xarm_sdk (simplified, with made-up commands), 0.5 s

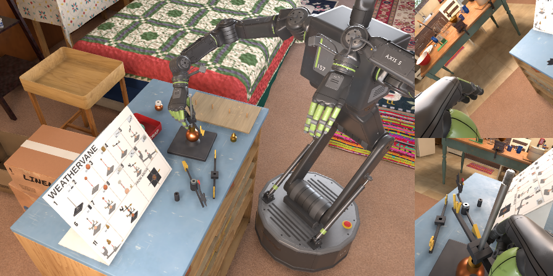R 511 -284 115, -13 38 -91, 85 52 10, 28, tips 15 17 124, 15 76 125, 6 44 74, -10 40 66, -21 39 59. L 383 178 389, 0 0 -100, -95 -31 0, 96, tips 15 12 123, 21 -106 124, 4 -106 125, -13 -107 122, -28 -104 102. Base. Camera 1077 639 1059, -42 -59 -69, -81 58 -1
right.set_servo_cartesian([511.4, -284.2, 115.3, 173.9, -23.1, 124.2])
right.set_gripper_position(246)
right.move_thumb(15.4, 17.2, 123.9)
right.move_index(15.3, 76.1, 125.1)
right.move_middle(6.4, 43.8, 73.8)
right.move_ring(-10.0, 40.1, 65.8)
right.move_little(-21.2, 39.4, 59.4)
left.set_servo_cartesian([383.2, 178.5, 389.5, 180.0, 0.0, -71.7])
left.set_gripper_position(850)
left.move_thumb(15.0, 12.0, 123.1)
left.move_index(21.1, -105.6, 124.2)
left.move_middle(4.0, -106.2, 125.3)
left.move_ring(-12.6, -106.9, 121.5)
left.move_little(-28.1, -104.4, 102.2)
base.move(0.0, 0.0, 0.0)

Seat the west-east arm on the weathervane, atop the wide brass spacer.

right.set_servo_cartesian([510.5, -284.4, 127.3, 174.4, -23.8, 111.6])
right.set_gripper_position(275)
right.move_thumb(14.7, 13.7, 125.2)
right.move_index(14.3, 80.2, 125.9)
right.move_ring(-10.0, 40.1, 65.9)
right.move_little(-21.4, 39.4, 59.5)
left.set_servo_cartesian([383.0, 178.2, 389.6, 180.0, 0.0, -71.7])
base.move(0.1, 0.1, 0.0)
